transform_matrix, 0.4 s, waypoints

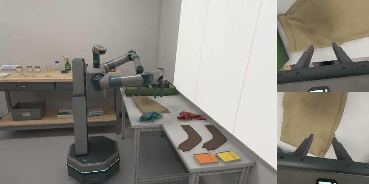R 663 -127 896, 0 0 -100, 94 35 0, 70. L 483 -3 893, 0 0 -100, 0 -100 0, 70. Base. Camera 65 -1869 1536, 21 93 -31, 98 -20 4
right matrix: -0.347 0.938 0.001 0.663 0.938 0.347 -0.001 -0.127 -0.001 0.001 -1.000 0.896; gripper: 0.070
left matrix: 1.000 -0.001 -0.002 0.483 -0.001 -1.000 0.000 -0.003 -0.002 0.000 -1.000 0.893; gripper: 0.070
base: 0.000 0.000 0.000

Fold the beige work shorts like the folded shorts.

right matrix: -0.753 0.658 0.000 0.669 0.658 0.753 -0.001 -0.105 0.000 -0.001 -1.000 0.873
left matrix: 1.000 -0.001 -0.001 0.478 -0.001 -1.000 -0.002 -0.031 -0.001 0.002 -1.000 0.871
